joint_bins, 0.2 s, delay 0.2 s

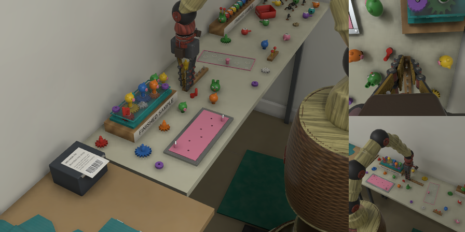R joints 23 29 28 86 1 37 -99, 600 -208 33, -1 -1 -100, 97 -25 -1, 16. Torso joints 208. Base. Camera 247 1080 931, 23 -75 -62, -96 -28 -2

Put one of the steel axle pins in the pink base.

128 128 128 128 128 128 128 0 128 128 128 128
